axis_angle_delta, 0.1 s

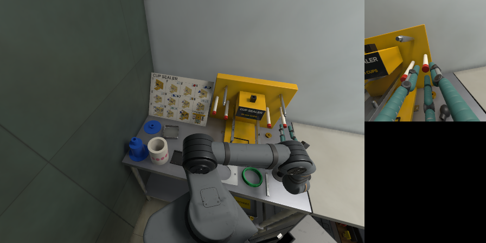R 193 -610 193, 70 -72 -1, -62 -61 50, 31. Base. Head -31 48. Camera 8 128 858, 57 -34 -75, -51 -86 0

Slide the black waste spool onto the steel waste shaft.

position: -3.4 1.3 0.8; rotation: 0.62 0.78 0.12 3.8; gripper: 5.2
base: 0.0 0.0 0.0
